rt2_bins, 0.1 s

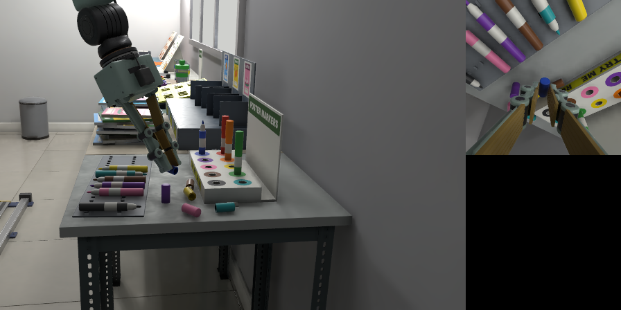R 874 -323 74, 42 -26 -87, 71 69 13, 18. Base. Camera 823 -1379 388, 18 94 -27, 98 -18 4

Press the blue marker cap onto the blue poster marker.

0 129 133 135 140 129 119 255 128 128 128
